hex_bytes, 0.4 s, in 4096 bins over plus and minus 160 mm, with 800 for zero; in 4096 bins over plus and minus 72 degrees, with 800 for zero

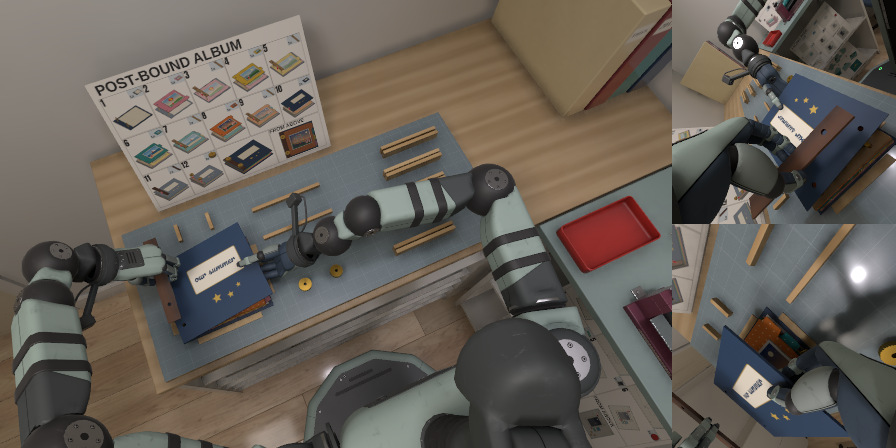R -174 860 254, -97 2 -22, 1 100 5, 0, tips 12 34 104, 17 45 106, 3 45 105, -11 46 103. L -314 819 215, -1 100 0, -91 -1 -41, 20, tips 13 -23 105, 20 -56 105, 6 -56 105, -8 -36 48. Base. Camera 952, 1 93 37, 100 -1 0

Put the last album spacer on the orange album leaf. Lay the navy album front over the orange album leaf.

7EA83584180E86D7F9FE5800800800800800800800800800800800800800800800800800800EE080080D7FE7F57F78028047FF80280080080E800800800
